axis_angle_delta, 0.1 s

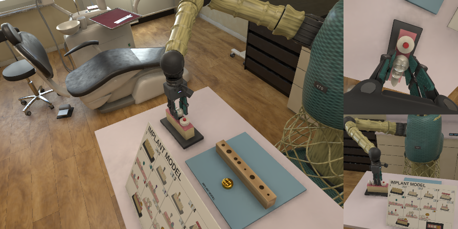R 741 -191 121, 0 0 -100, 99 13 0, 34. Base. Camera 982 545 794, -20 -72 -66, -92 37 -12

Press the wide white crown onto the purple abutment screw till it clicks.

position: 0.0 0.0 -0.6; rotation: -0.98 -0.16 -0.08 0.1; gripper: 2.8
base: 0.0 0.0 0.0
